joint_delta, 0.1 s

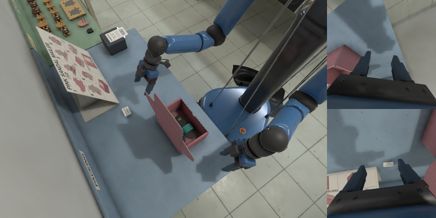R joints 3 24 90 2 -88 -4, 661 -242 907, 44 1 -90, -2 100 0, 80. L joints 8 10 110 10 -95 -42, 563 240 903, 43 -12 -90, 57 80 17, 53. Torso joints 667. Base. Camera 821 230 1657, -21 -38 -90, -84 54 -3

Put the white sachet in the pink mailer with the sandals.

R495556360486613531500 L500500499499500500500 B500500500
